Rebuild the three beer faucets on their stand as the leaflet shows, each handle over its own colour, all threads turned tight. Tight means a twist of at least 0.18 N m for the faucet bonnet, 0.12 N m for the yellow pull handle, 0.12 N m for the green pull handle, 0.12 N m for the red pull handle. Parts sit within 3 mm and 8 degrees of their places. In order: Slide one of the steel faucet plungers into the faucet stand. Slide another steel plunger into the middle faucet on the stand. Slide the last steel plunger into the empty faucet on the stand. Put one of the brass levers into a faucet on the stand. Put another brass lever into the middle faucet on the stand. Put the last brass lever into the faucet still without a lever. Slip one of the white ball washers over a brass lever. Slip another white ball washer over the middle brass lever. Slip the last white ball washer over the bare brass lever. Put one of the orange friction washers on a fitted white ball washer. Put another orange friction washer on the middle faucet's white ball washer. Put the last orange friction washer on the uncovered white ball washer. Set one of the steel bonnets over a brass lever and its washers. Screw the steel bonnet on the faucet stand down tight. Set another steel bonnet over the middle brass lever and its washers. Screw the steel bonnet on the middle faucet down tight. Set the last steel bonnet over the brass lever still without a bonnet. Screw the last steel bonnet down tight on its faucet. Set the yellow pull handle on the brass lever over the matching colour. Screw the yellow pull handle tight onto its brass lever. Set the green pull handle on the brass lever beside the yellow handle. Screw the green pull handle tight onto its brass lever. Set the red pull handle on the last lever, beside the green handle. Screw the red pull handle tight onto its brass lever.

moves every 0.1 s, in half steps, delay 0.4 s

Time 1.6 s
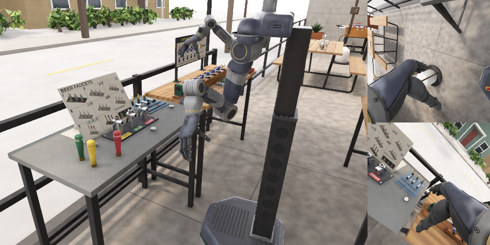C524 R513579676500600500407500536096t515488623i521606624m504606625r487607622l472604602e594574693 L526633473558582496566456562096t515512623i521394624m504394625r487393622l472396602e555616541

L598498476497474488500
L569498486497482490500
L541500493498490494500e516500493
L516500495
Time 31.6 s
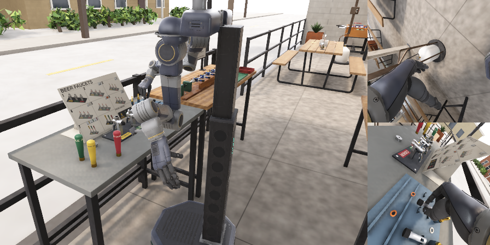C524 R440652684497600495449494414001t515533624i516555626m506544564r490541557l478541551e516588673 L498634445568569523521451584096t515512623i521394624m504394625r487393622l472396602e491618518

R524468405502498498500e542518477
R524472405502498498500e536520474
R522474403e530520472
R522474403502500498500e524520471
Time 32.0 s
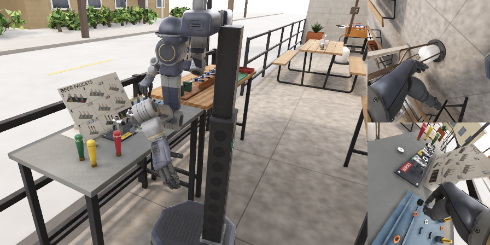C524 R445644666498600497449497414001t515533624i516555626m506545563r490542556l478542551e529594668 L498634445568569523521451584096t515512623i521394624m504394625r487393622l472396602e491618518

R522478401502500498500e518518473
R522480401502498498500
R520482401502498498500
R518484401502500498500
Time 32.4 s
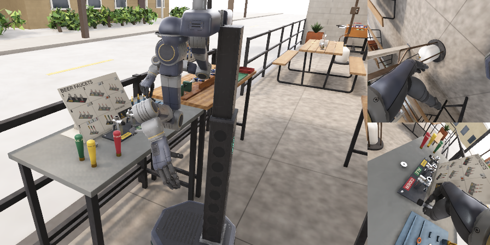C524 R450639645499600500449499414001t515533624i516555626m506545563r490542556l478542551e536598661 L498634445568569523521451584096t515512623i521394624m504394625r487393622l472396602e490617518

R516488401502500498500
R514492401502498498500
R510498398502498498500
R506504400502498498500
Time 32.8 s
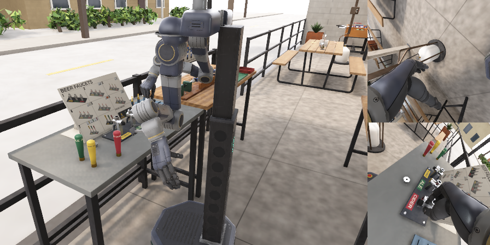C524 R455635622501600502450502413001t515533624i516555626m506545563r490542556l478542551e538602656 L498634445568569523521451584096t515512623i521394624m504394625r487393622l472396602e491617518

R496516410
R485526423502500498500
R475536448
R469540476e478516469
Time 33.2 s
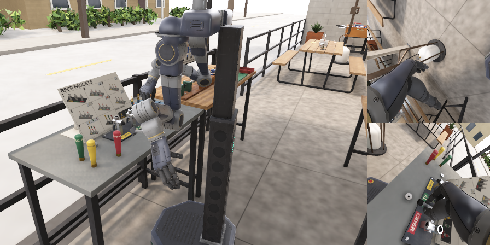C524 R457635600502600504451505413001t515533624i516555626m506545563r490542556l478542551e532607651 L498634445568569523521451584096t515512623i521394624m504394625r487393622l472396602e491617518

R472534498500500500500e487510477 Le494500502
R479526509
R483518509
R486510507
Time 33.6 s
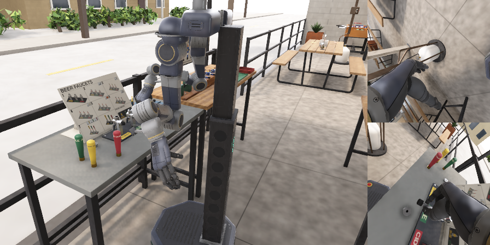C524 R451642588504600505451506413001t515533624i516555626m506545563r490542556l478542551e525611643 L497634445569569523521451584096t515512623i521394624m504394625r487393622l472396602e491618518

R494504506 L502500500
hold
R502498500502500502500
hold
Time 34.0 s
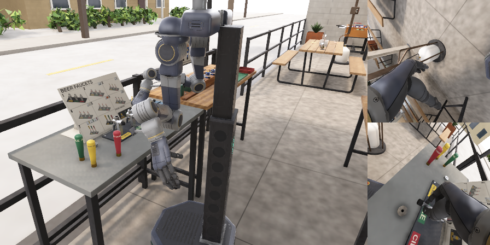C524 R447647590504600505451506413001t515533624i516555626m506545563r490542556l478542551e523612642 L498634445569569523521451584096t515512623i521394624m504394625r487393622l472396602e490617518

hold
hold
hold
hold
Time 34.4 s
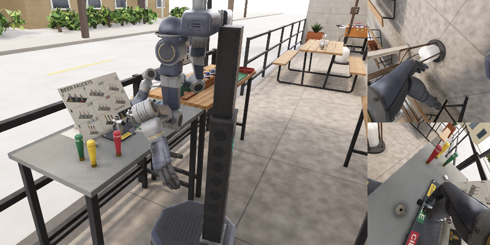C524 R446647590503600506451507413001t515533624i516555626m506545563r490542556l478542551e523612642 L498634445569569523521451584096t515512623i521394624m504394625r487393622l472396602e490617518

R502500502
Rt502512496i501489496r500501500
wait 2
R500500502500498498500
R496500504
R494500506
R494500506
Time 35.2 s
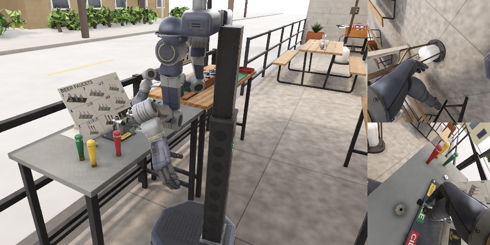C524 R446647590503600506451507413001t516534624i516555626m506545563r490543556l478542551e523612642 L498634445569569523521451584096t515512623i521394624m504394625r487393622l472396602e490617518

R496500504
R496498504
R496498504
hold
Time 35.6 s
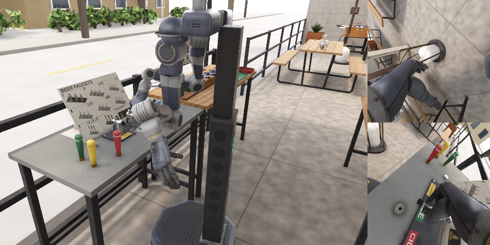C524 R445647591504600506452507413001t516534624i516555626m506545563r490543556l478542551e521612642 L497634445569569523521451584096t515512623i521394624m504394625r487393622l472396602e490617518

R498500504
hold
hold
R502500502
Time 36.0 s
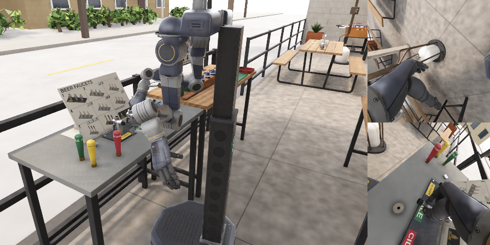C524 R444647592504600506452507413001t517534624i516555626m506545563r490543556l478542551e520612643 L498634445568569523521451584096t515512623i521394624m504394625r487393622l472396602e490617518

R508498500
R510498497
R512498495t500511497i502489496
R510500495
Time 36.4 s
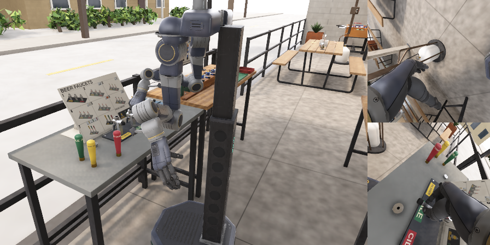C524 R444647591504600506452507413001t517534624i516555626m506545563r490543556l478542551e520612643 L498634445568569523521451584096t515512623i521394624m504394625r487393622l472396602e490617518

hold
hold
R502498500
hold
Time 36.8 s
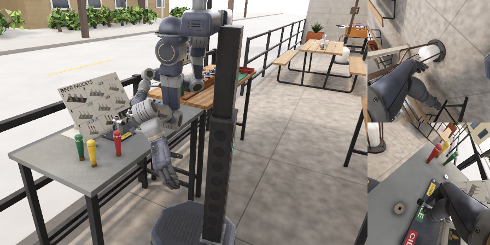C524 R446647591504600506452507413001t516534624i516555626m506545563r490543556l478542551e522612642 L497634445569569523521451584096t515512623i521394624m504394625r487393622l472396602e490617518

hold
R500498502500500502500
R498496502
R496496502
R496498502
R496498504
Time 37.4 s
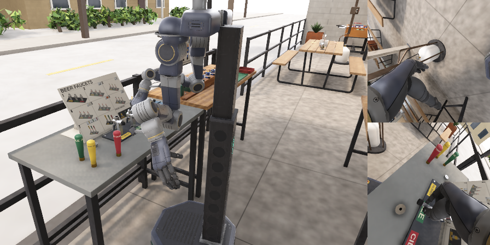C524 R446647591504600506452507413001t515534624i516555626m506545563r490543556l478542551e522612642 L497634445569569523521451584096t515512623i521394624m504394625r487393622l472396602e490617518

R496500504
R498500504
R498498504
R498498504
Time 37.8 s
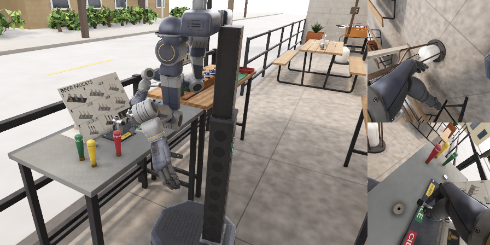C524 R445647591503600506452507413001t515534624i516555626m506545563r490543556l478542551e521612642 L498634445569569523521451584096t515512623i521394624m504394625r487393622l472396602e490617518

hold
hold
R502498502
R508498499
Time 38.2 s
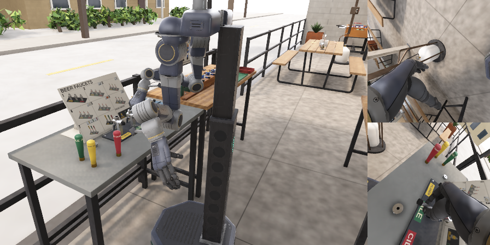C524 R444647591503600506452507413001t516534624i516555626m506545563r490543556l478542551e520612642 L498634445568569523521451584096t515512623i521394624m504394625r487393622l472396602e490617518

R512500497
R512500495
R508498495
hold
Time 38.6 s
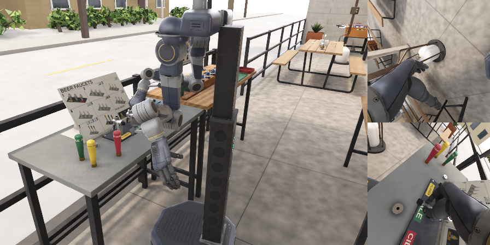C524 R444647591503600506452507413001t516534624i516555626m506545563r490543556l478542551e521612642 L498634445568569523521451584096t515512623i521394624m504394625r487393622l472396602e490617518

hold
hold
hold
R502502502
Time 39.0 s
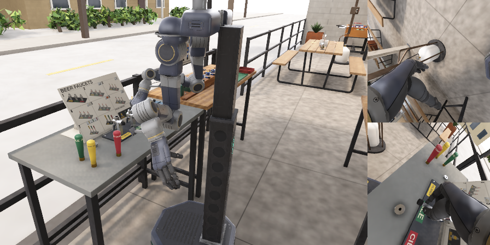C524 R446647590503600506452507413001t515534624i516555626m506545563r490543556l478542551e522612642 L498634445569569523521451584096t515512623i521394624m504394625r487393622l472396602e490617519

R500504502500502500500
R496504504
R496502504
R496500504
R496498504
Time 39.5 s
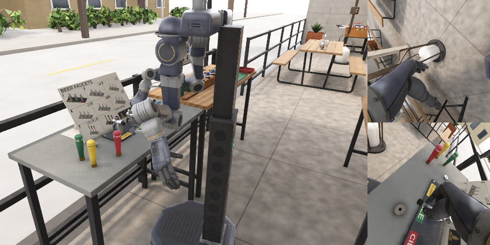C524 R446648591503600506451507413001t515534624i516555626m506545563r490543556l478542551e522612642 L498634445569569523521451584096t515512623i521394624m504394625r487393622l472396602e490617519

R498498504
R498498502
hold
hold
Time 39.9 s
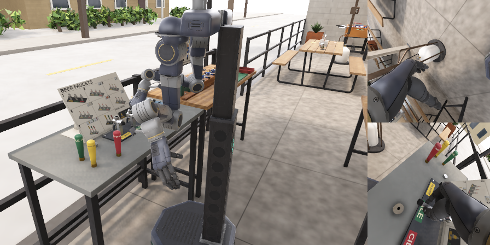C524 R444648591503600506451507413001t515534624i516555626m506545563r490543556l478542551e521612642 L497634445569569523521451584096t515512623i521394624m504394625r487393622l472396602e490617519

hold
R498498504
R494498506
R490498507
R487498509
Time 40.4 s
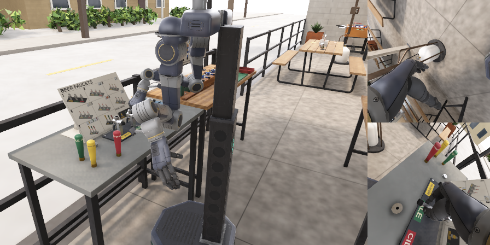C524 R443648592503600506451507413001t515534624i516555626m506545563r490543556l478542551e521612642 L497634445569569523521451584096t515512623i521394624m504394625r487393622l472396602e490617519

R487496509
R490496507
R492498505
R496498504
